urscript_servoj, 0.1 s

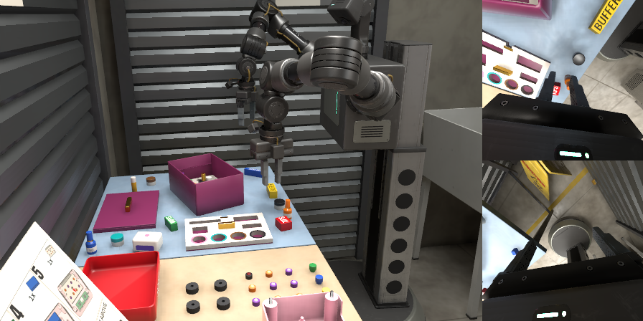R joints 135 25 -128 128 -54 22 -149, 420 -200 148, 0 0 -100, -41 -91 0, 110. L joints 129 54 -125 136 -73 14 -83, 381 349 106, 0 -1 -100, -94 -33 0, 28. Torso joints 624. Base. Camera 500 1444 553, -3 -94 -33, -100 4 -2
servoj([2.3502, 0.4392, -2.2258, 2.2421, -0.9364, 0.3864, -2.5944]) # right
rq_move(0) # right
servoj([2.2533, 0.9490, -2.1755, 2.3792, -1.2723, 0.2404, -1.4534]) # left
rq_move(191) # left
set_torso([0.624])
set_base([0.000, 0.000, 0.0000])

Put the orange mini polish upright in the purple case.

servoj([2.3495, 0.4398, -2.2270, 2.2410, -0.9367, 0.3857, -2.5966]) # right
servoj([2.2698, 1.0638, -2.2027, 2.4715, -1.3219, 0.1980, -1.4664]) # left
